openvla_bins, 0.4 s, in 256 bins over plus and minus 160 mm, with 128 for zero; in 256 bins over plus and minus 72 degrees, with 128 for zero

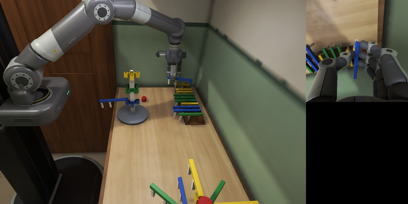R 122 -152 1118, 4 78 62, 15 -62 77, 6, tips 0 -16 175, 30 14 178, 0 14 178, -30 14 178. Base. Camera 675, 4 -81 -58

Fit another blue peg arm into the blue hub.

115 142 95 125 188 170 0 128 129 127 128 128 128 128 128 128 128 128 128 128 128 128
